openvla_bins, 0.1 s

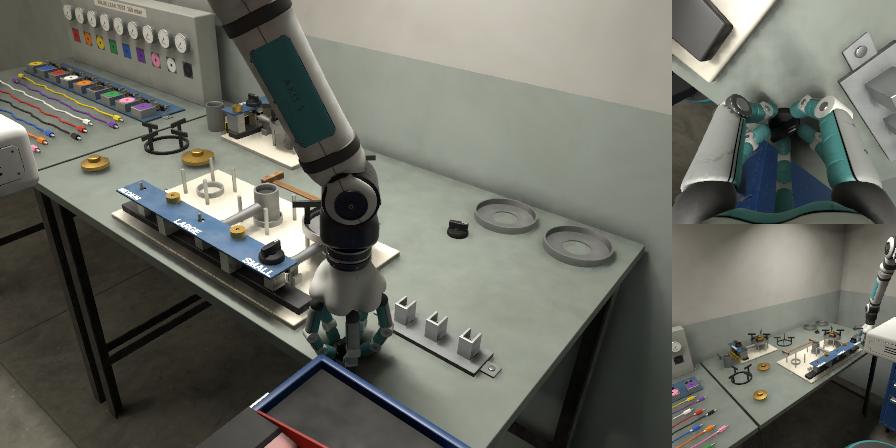R 16 175 854, -1 86 51, 68 38 -63, 35, tips 0 -26 146, 25 -8 146, 15 21 146, -15 21 146, -24 -8 146. Base. Camera 589, 0 -86 -51

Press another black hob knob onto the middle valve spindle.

128 127 127 128 128 128 33 128 128 128 128 128 128 128 128 128 128 128 128 128 128 128 128 128 128
